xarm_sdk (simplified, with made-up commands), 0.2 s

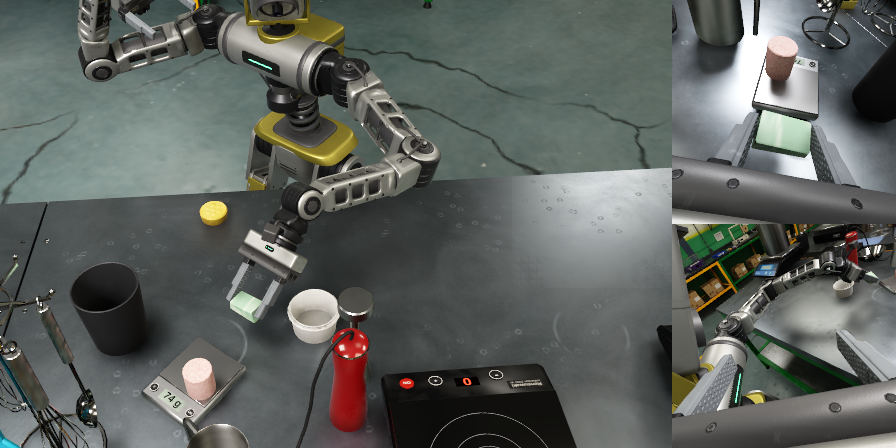R 284 -87 1352, -5 94 -34, 99 0 -14, 110. L 628 411 1098, 80 0 -60, 1 -100 1, 56. Camera 1143 988 2031, -58 -43 -70, -60 80 0
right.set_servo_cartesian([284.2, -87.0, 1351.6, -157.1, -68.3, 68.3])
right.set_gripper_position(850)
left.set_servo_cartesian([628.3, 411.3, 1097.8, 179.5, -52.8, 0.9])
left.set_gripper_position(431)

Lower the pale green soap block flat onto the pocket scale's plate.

right.set_servo_cartesian([284.1, -87.1, 1351.7, -157.0, -68.3, 68.3])
left.set_servo_cartesian([670.8, 399.8, 1083.7, 180.1, -53.2, 0.9])
left.set_gripper_position(367)
